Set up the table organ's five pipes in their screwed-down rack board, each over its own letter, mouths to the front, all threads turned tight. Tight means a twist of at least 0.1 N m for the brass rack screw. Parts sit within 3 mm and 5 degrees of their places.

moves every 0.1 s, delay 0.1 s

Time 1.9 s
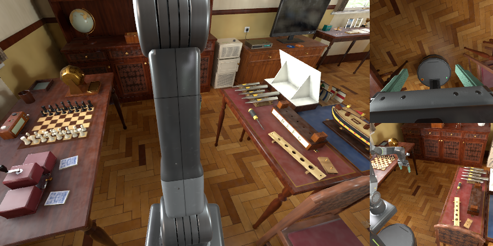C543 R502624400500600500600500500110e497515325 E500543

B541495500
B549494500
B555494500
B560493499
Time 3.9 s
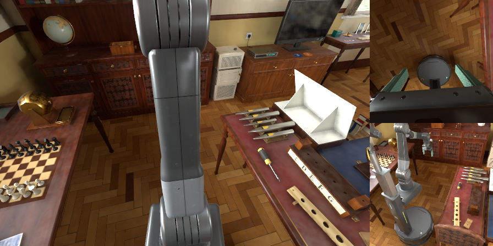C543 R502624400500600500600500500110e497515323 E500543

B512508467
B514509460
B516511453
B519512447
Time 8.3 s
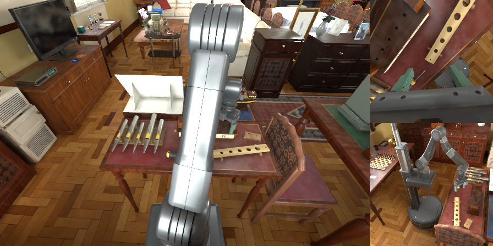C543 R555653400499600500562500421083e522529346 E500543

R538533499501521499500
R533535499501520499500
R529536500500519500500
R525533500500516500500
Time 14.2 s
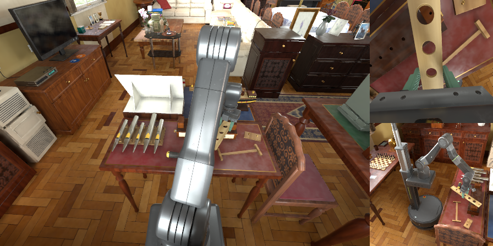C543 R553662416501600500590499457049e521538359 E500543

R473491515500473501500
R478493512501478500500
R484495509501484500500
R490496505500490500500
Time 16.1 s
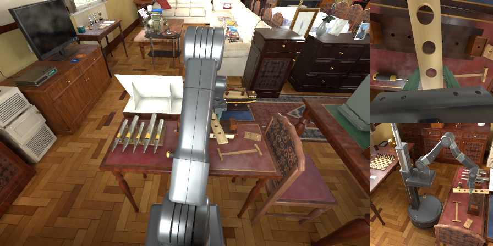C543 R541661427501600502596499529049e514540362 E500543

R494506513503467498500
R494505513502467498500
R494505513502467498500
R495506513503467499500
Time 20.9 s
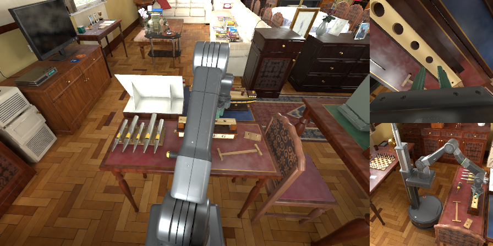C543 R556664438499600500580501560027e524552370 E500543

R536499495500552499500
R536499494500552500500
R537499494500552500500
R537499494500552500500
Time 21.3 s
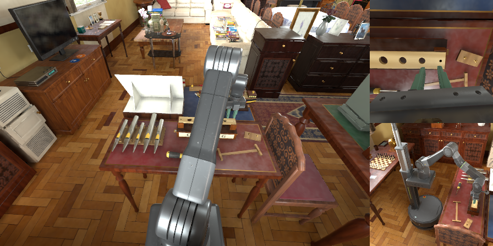C543 R573664436500600500599500485027e533555370 E500543

R536499494500551500500
R535501494500550499500
R534504495500548499500
R529510496500542500500
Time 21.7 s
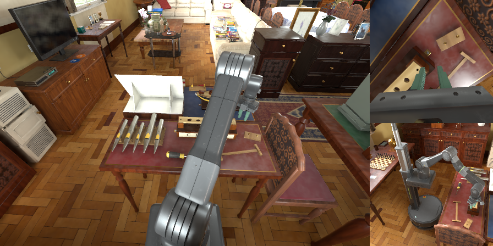C543 R589664434500600500560500420027e542561370 E500543

R524518496500536500500
R518527496501528499500
R514533497501521499500
R510533498500516500500
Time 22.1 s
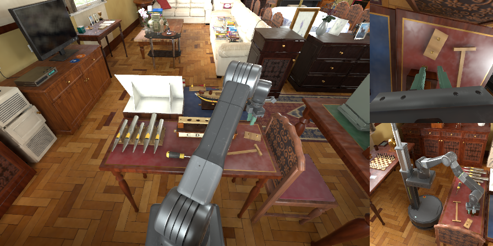C543 R600675433500600500513500401027e548570372 E500543

R507529498500512500500
R504519499500508499500
R503511499500505499500
R501504499
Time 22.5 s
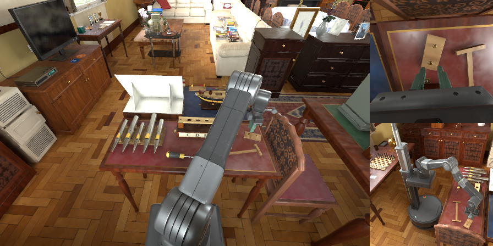C543 R603686433500600500496500400027e551577374 E500543

hold
R499499499501500500500
hold
hold
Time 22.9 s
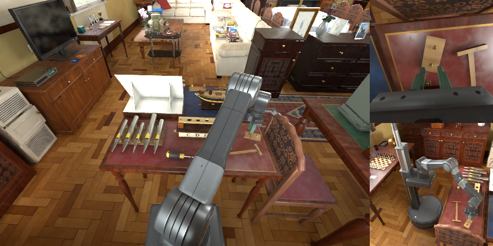C543 R603687433500600500495500400027e551577374 E500543

R499499499
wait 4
R498503500
R498508500
R499514500
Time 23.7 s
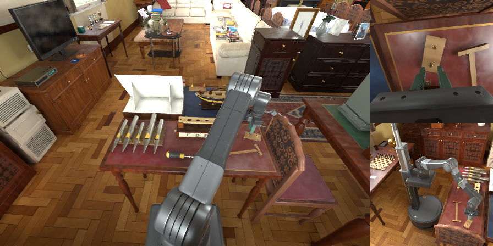C543 R603689433500600500495500400027e551578375 E500543

R499517500
R499513500
R499508500500500500500
hold
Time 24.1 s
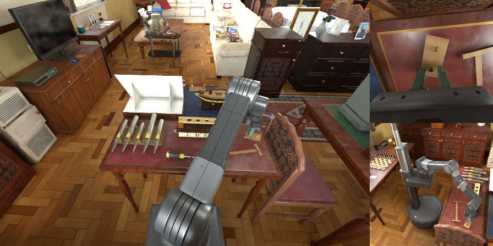C543 R603695433500600500495500400027e552583376 E500543

R499500499
R499499499500500500473
hold
hold
hold
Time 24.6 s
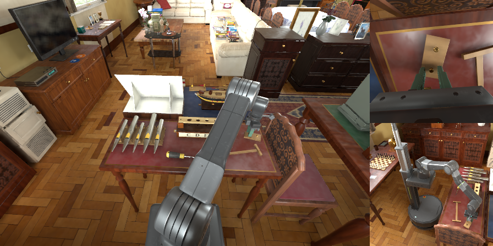C543 R603695433500600500495500400024e552583376 E500543

hold
hold
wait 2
R499497499
R499493499
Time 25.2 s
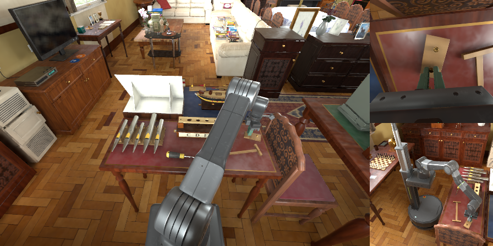C543 R603695433500600500495500400009e552583376 E500543

R498485499
R496475500
R492463501
R490454501500499500500
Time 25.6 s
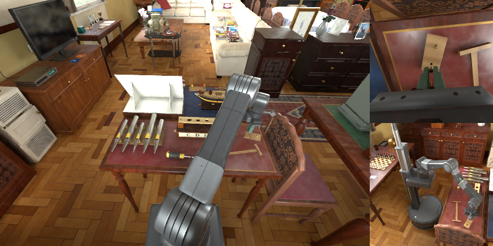C543 R601685433500600500495500400009e550575374 E500543

R488452501500494500500
R488456502500488500500
R488467502499477500500
R489479501499465500500
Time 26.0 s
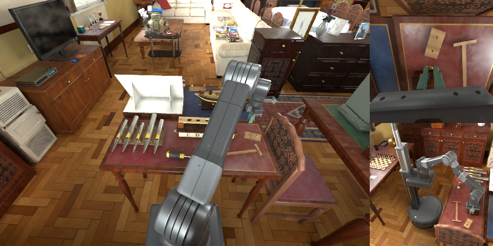C543 R596666435500600500516500401009e545564371 E500543

R490490501500455500500
R491495501500449500500
R491498501500447500500
R491499501500446500500
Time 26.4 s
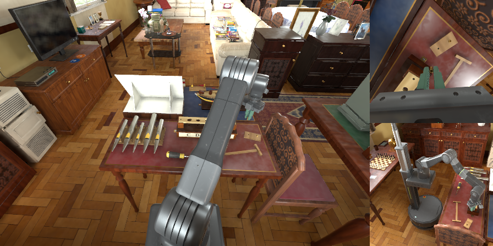C543 R592664435500600500579500438009e542561370 E500543

R491500501500446500500
R491499501500446500500
R491499501500446500500
R491499501500446500500
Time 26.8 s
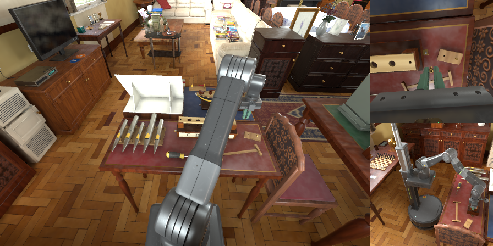C543 R589664436500600500599500517009e540561371 E500543

R491499501500445500500
R491498501500445500500
R491498500500446500500
R491499500501446500500
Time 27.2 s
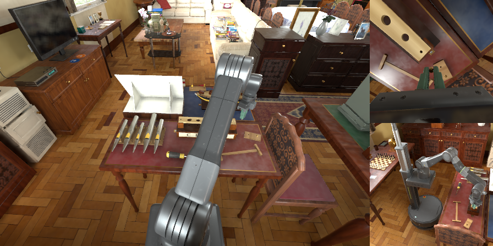C543 R585664437500600500553500585009e538560371 E500543

R491500501501446500500
R490500501500446500500
R488502502500446500500
R486504502500447500500
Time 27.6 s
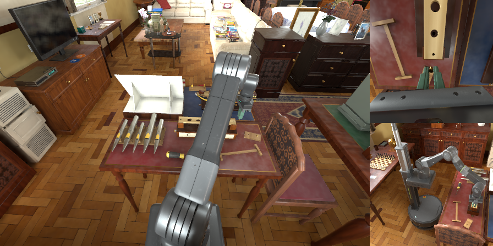C543 R581665438500600500473500596009e536559371 E500543

R486506502500452500500
R487506502500459500500
R490504501501470500500
R493502500501482500500
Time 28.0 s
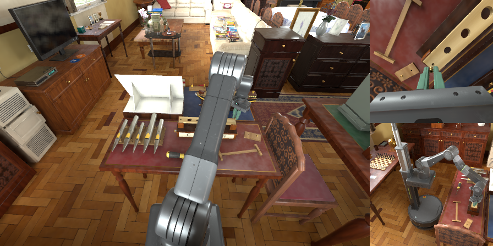C543 R576667439500600500422500562009e534559372 E500543

R497500499500492500500
hold
R499499499
R499499499500500500500
hold
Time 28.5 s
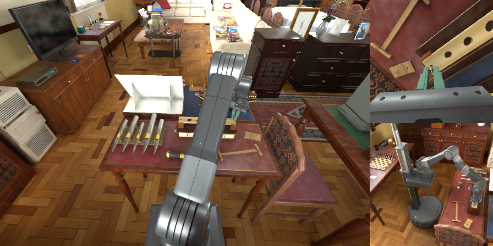C543 R575668439500600500417500557009e533559373 E500543

R499501499
R499502499
R499503499
R499504499
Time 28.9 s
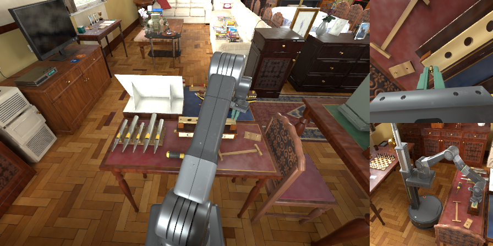C543 R575669439500600500418500557009e533560373 E500543

R499504499
R499504499
R499504499
R499504499
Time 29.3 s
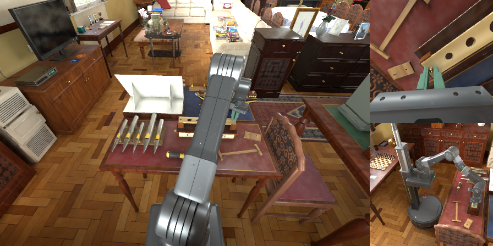C543 R575671439500600500418500557009e534561374 E500543

R499503499
R499504499
hold
R499499499
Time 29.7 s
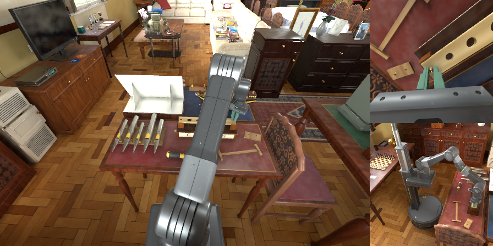C543 R575671439500600500418500557009e534561374 E500543

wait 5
R500500499
hold
hold
R500501499
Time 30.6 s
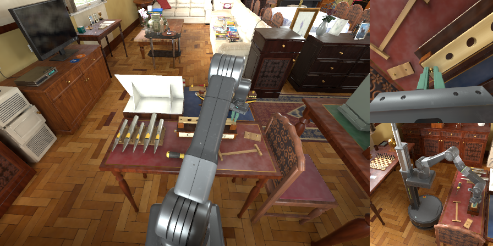C543 R575671439500600500418500557009e534561374 E500543

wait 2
R499501499
hold
R500502500
hold
R500501499
R499501498
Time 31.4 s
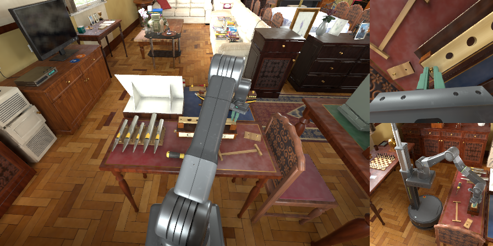C543 R576671439500600500418500557009e534561374 E500543

hold
hold
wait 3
R499501497
R498502496
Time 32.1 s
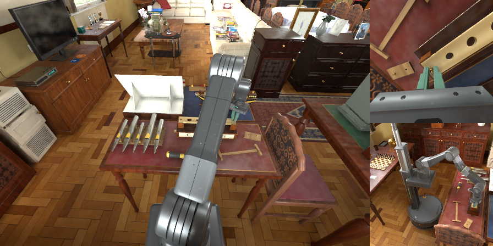C543 R575671439500600500418500557009e534561374 E500543

R498501496
R498501497
R497502497
R497501498
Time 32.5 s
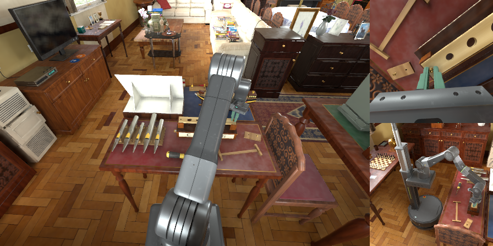C543 R575671439500600501418500557010e534561373 E500543

R497501499
R497501500
R498502500
R499502501
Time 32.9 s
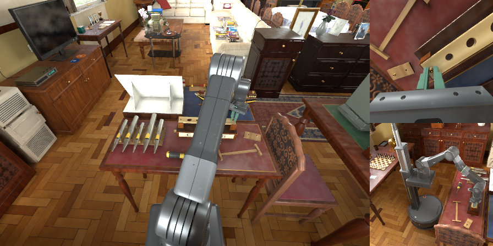C543 R575671439500600500418500557009e534561374 E500543

R499501502
R500501501
hold
R498499499
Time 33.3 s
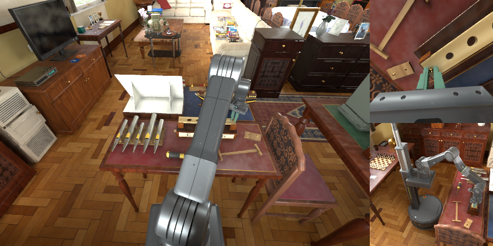C543 R575672439500600500418500557010e534562374 E500543

R499500499
R499501499
R499502499
hold
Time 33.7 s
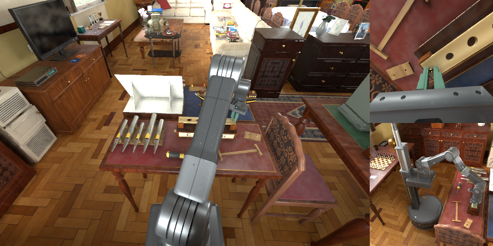C543 R575672439500600500418500557010e534562374 E500543

R499502499
R499503499
R499503499500500499500
R499502499
R499502499499500500500
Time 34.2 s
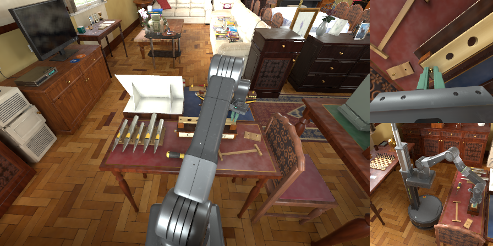C543 R575672440501600500418501557010e534562375 E500543

hold
R499501498
R498501499
R499501499
hold
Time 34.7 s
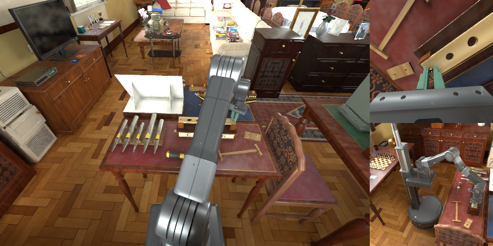C543 R575672439500600499418501557010e534562375 E500543

R500501499
R500502498
hold
R499501497
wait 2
R498501497
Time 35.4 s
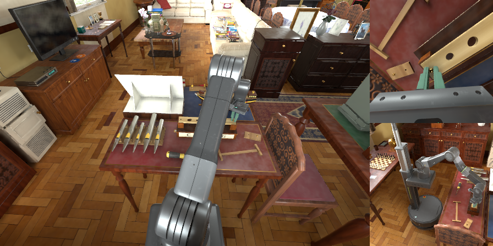C543 R575673439501600500418501557010e534562374 E500543

R497502497
hold
R497501498
R497502499
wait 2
R498501500
